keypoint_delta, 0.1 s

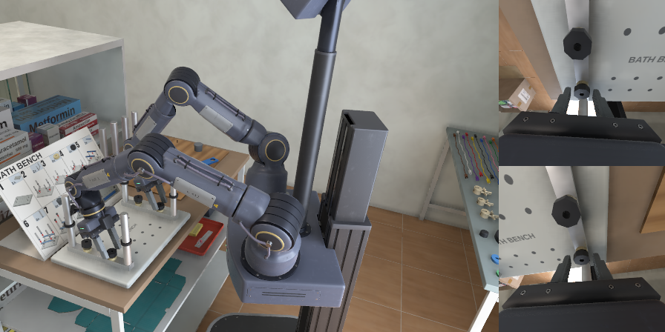R -256 827 1208, 36 92 -17, 43 0 90, 42. L -349 828 944, 36 92 -19, 45 1 89, 42. Base. Camera 1618, 4 47 88, 100 -8 0

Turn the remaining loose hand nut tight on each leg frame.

R501479499498502502492504505 L502480497491503509498502505 B500500500
